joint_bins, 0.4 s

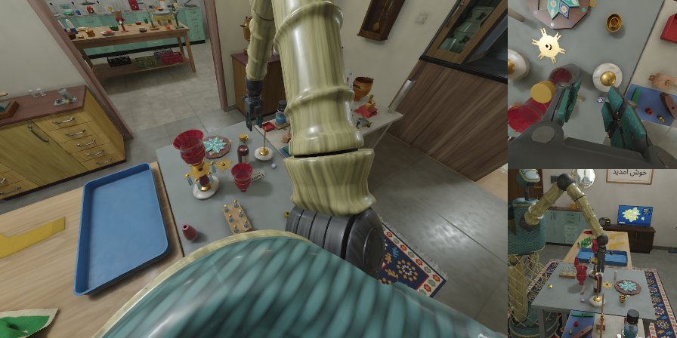R joints 142 24 -28 100 1 -35 -19, 633 -641 268, 1 0 -100, -33 -94 0, 47. Torso joints 832. Base. Head -48 49. Camera 103 -58 817, 44 -48 -76, -74 -67 0

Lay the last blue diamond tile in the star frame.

143 137 110 157 121 151 119 107 128 128 128 128 128 128
